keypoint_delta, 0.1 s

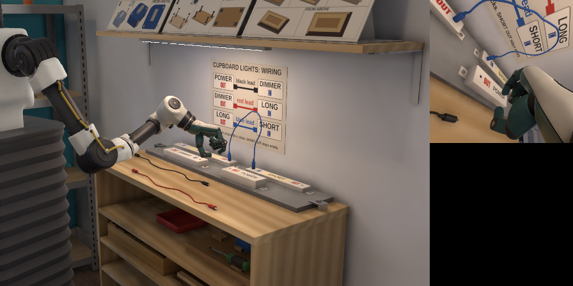R 4 466 1723, 34 87 -35, 88 -16 44, 12, tips 17 28 107, 17 66 108, 6 43 75, -10 40 66, -22 39 60. Base. Camera 568, 0 24 97, 100 0 0

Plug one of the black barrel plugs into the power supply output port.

R479521511511482472517484481t500500500i500500500m500500500r500500500l500500500 B500500500
